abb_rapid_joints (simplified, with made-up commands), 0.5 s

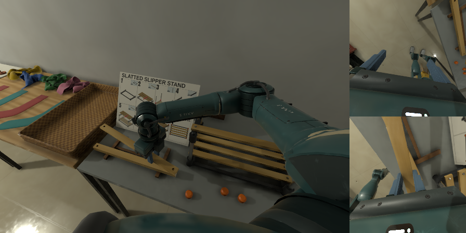R joints 73 32 -91 103 -106 83 -139, 421 -98 919, 0 1 -100, 52 -85 -1, 27. L joints 117 68 -102 112 -76 98 -136, 399 318 1144, 0 0 -100, 0 -100 0, 110. Torso joints 473. Base. Camera 105 -36 1407, 67 -32 -67, -43 -90 0
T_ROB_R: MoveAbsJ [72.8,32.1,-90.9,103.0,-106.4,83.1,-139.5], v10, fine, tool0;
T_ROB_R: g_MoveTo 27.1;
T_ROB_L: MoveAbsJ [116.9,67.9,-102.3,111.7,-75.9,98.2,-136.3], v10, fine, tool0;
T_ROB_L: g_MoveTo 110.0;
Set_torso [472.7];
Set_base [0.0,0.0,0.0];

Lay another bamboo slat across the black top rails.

T_ROB_R: MoveAbsJ [76.5,35.5,-85.7,112.4,-101.1,90.6,-114.7], v150, fine, tool0;
T_ROB_R: g_MoveTo 16.0;
Set_base [0.1,0.0,0.0];
